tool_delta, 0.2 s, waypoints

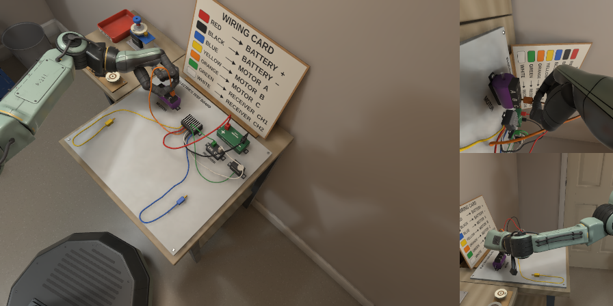R -103 631 495, 70 51 -50, 66 -20 72, 0, tips 22 48 128, 26 60 130, 9 53 76, -14 51 68. Base. Camera 717, 8 90 43, 100 -9 0

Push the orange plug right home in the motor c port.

R507497506500500500500t504523485i505479484m500500500r500500499 B500500500
